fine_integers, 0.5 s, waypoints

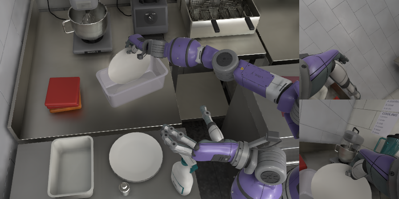R 548 -748 205, 39 -25 -89, 34 -85 39, 0, tips 16 46 123, 16 59 125, 7 45 63, -10 43 55. L 442 -97 590, 45 -89 5, -89 -45 -8, 96, tips 15 12 123, 21 -106 124, 4 -106 125, -13 -107 122. Camera 581 297 1211, -8 -60 -80, -99 12 1
54848,-74801,20536,26946,5958,4722,0,1633,4591,12302,1582,5861,12463,667,4495,6300,-990,4306,5550,44213,-9680,59013,14771,-9929,16346,9600,1505,1197,12309,2111,-10565,12424,397,-10619,12530,-1255,-10691,12154

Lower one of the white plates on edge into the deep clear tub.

54852,-74861,20838,26953,5954,4681,0,1630,5862,11712,1781,4415,11943,662,4501,6299,-990,4313,5635,44219,-9751,59009,14800,-9887,16327,9600,1503,1196,12309,2112,-10563,12425,396,-10617,12530,-1257,-10691,12154
